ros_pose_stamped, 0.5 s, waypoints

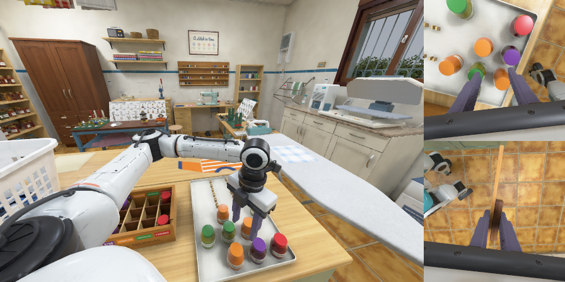R 339 -300 296, 0 -1 -100, 73 -69 0, 19. L 407 202 120, -1 1 -100, -13 -99 -1, 58. Base. Head 46 25. Camera 135 66 543, 63 65 -42, 72 -70 0
right_pose: {position: {x: 0.3391, y: -0.3001, z: 0.2961}, orientation: {x: 0.918, y: 0.396, z: -0.001, w: 0.003}}
right_gripper: {position: 0.0192}
left_pose: {position: {x: 0.4074, y: 0.2023, z: 0.1200}, orientation: {x: -0.998, y: 0.066, z: 0.004, w: 0.003}}
left_gripper: {position: 0.0583}
base: {forward: 0.0000, left: 0.0000, turn_left: 0.000}
head: {pan: 0.798, tilt: 0.429}

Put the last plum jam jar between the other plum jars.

right_pose: {position: {x: 0.3387, y: -0.3001, z: 0.2964}, orientation: {x: 0.918, y: 0.396, z: -0.001, w: 0.003}}
right_gripper: {position: 0.0000}
left_pose: {position: {x: 0.4229, y: 0.1535, z: 0.1168}, orientation: {x: -0.998, y: 0.070, z: 0.000, w: 0.000}}
head: {pan: 0.795, tilt: 0.430}
